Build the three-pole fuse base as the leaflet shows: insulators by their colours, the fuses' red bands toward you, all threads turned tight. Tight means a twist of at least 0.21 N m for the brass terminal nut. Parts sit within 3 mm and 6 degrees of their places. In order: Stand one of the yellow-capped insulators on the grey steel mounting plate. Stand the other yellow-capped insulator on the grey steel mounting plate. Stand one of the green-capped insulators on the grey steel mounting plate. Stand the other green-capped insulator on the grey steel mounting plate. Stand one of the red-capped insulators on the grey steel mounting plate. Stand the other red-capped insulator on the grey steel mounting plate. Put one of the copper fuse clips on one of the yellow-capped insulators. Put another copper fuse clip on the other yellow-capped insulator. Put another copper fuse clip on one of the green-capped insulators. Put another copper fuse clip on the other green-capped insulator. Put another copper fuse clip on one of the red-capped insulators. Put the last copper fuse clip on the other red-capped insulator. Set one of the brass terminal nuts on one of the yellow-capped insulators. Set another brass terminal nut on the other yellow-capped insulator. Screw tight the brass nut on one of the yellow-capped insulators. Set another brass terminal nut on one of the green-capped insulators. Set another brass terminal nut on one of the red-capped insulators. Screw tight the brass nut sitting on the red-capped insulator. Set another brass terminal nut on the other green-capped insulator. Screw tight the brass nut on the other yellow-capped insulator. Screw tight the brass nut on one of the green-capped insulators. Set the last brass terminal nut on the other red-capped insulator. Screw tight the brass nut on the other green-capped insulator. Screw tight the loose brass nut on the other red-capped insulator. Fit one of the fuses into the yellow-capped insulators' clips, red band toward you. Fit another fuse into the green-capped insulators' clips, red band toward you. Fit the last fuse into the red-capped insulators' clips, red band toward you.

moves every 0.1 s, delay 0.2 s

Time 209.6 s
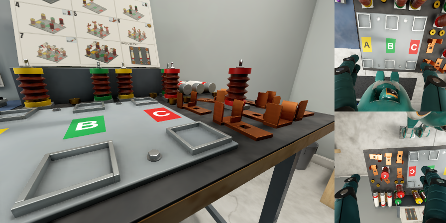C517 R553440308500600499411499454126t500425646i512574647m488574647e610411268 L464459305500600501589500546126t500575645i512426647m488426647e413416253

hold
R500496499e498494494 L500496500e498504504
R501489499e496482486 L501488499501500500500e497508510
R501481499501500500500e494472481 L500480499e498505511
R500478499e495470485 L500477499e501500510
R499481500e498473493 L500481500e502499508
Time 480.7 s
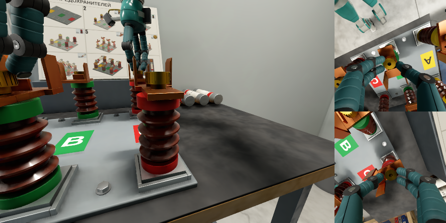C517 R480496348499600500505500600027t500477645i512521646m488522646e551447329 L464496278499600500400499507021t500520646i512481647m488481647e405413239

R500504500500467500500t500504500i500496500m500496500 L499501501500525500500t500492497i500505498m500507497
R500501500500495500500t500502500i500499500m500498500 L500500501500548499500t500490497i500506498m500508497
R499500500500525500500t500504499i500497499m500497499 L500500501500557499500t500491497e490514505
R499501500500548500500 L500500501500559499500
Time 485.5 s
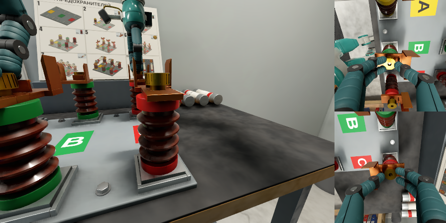C517 R480497348500600500462500592021t500480646i512518647m488519647e551448329 L464496279500600501491499600016t500517645i512484646m488484646e400423243

R500500500500525500500t500507497i500496498m500495498 L500502499500559500500e496514506
R499501500500548500500 L500502499500559500500
R499501501501558501500t500506498i500495499e500494499 L500502500500559500500
R499501501501560501500t500504499 L500502500499555500500t500497500m500502500
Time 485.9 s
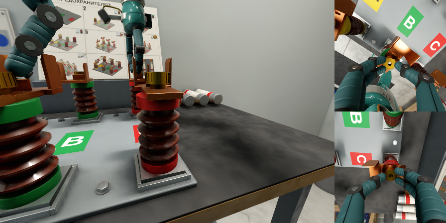C517 R480497348500600500469500595017t500483645i512516646m488517646e551449330 L464496279500600500571500570017t500518645i512483646m488484646e398428245

R499501501500559501500 L500502500499533500500t500499500i500501500m500500501
R499502501500559501500i500498499 L499501500500506500500t500502500i500499500m500498500
R499502500500559500500t500503499 L499498501500478500500t500504500i500498500m500496500e500491495
R500502500500556500500i500498499e500494499 L499496501500458500500t500505500i500496500m500495500
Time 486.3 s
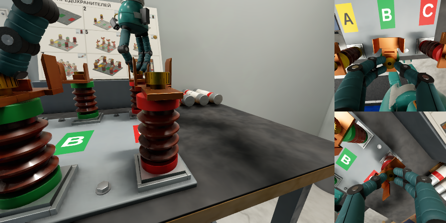C517 R479497348499600500554500584013t500485644i512514646m488515646e551447329 L465496278500600500599500516015t500517645i512483646m488485646e397434247

R500501500500533500500t500500499i500500499m500499500 L500497501500450500500m500495500
R500500500500505500500t500495501i500504501m500504501 L500499500500448501500i500497500m500496500
R500499500500475500500t500491502i500507501m500507501 L500500500500448501500t500502501m500497501e505486495
R500497500500452500500t500491502i500507501m500508501 L500500500500448500500i500498501
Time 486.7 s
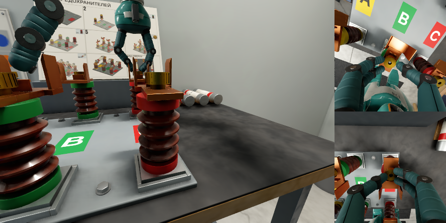C517 R479497348500600500593500537012t500486644i512515645m488515646e551445329 L464495279501600500571500570024t500522645i512480646m488480646e398429245

R501497499499443499500 L500500500500449500500
R501498499499441499500m500502500 L499500500500448501500i500499500m500499500
R501500500500440499500 L499500500500448501500e506485494
R501501500500440500500t500505500i500496500m500495500 L500500500500448500500
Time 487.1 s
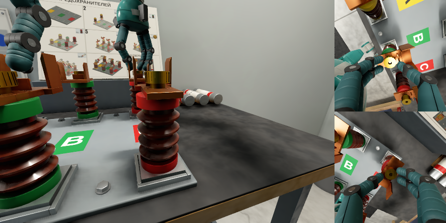C517 R480496348500600500548500588028t500477646i512522646m488523647e551446329 L464495279500600500502500600028t500523646i512478647m488478647e400424243

R500503500499441500500i500495500e500504501 L500500500500449500500
R500505501500445499500t500505500m500495500 L499501500500449501500t500495500i500504500m500504500
R500504500500467500500i500498500m500498500 L499503500500448501500m500505500e509485495
R500502500500495500500t500504499i500498499m500497499 L500505499500452500500t500495500i500504500
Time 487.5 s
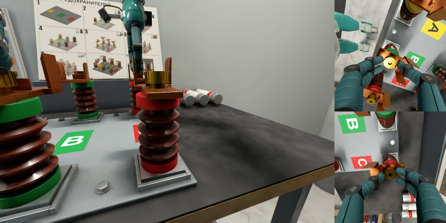C517 R480496348500600500462500593021t500480646i512519647m488519647e551448329 L464495279500600500431500572028t500523646i512478646m488477647e402418241

R500501500500526500500t500505498i500497499m500497499 L500504499500472500500t500496500i500504500m500505500
R499501500500548500500t500505498 L500502500500496500500t500498499i500501500m500501500
R499501501500557501500t500505498i500497499m500496499 L500501500500523500500t500494498i500503499m500503499
R499501501501559501500e500494499 L500501500500544500500t500492497i500504498m500504498
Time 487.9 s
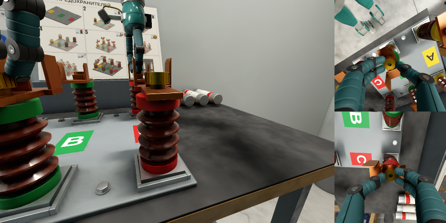C517 R480497348500600500470500595017t500482645i512517646m488517646e551449330 L464496279500600500404500527020t500519646i512482646m488482647e405414239

R499501501501560500500 L500501501500553499500t500491497i500506498m500506498
R499501500500560500500 L500501501500554499500t500491497
R499501501500559501500 L501502501500554500500t500492498i500503500e494513506
R500501501500555501500t500503499m500498499 L502502500500555500500t500495499i500500501m500504499
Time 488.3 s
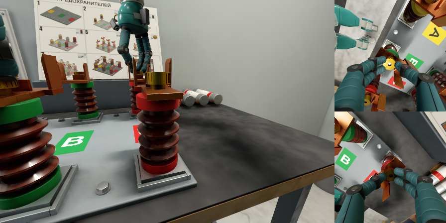C517 R480497348500600500555500584016t500483645i512516646m488516646e551447329 L464496279500600501438500578017t500517645i512484645m488483646e402418241

R500500500500533500500t500501500i500499500m500499500 L501502499499554500500i500501500
R500500500500505500500t500498500i500501500m500501500 L500503499499554500500e495512505
R500498500500475500500t500497500i500503500m500503500 L500504500499555500500t500497499i500503499m500502500
R500496500500452499500t500495500i500504500m500504500e500499500 L500504500499551500500t500499500m500501500
